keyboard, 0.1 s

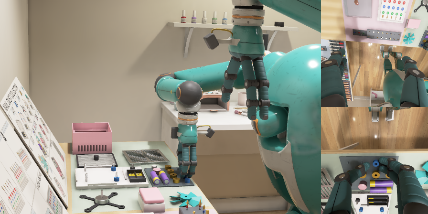R 90 455 1249, -1 100 1, 24 1 -97, 20, tips 0 -19 146, 12 19 147, -12 19 147. L 161 163 834, 0 100 0, -25 0 97, 126, tips 0 75 145, 12 -74 147, -12 -74 147. Base. Camera 481, 1 21 98, 100 -4 0

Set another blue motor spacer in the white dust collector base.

R> f3 x1
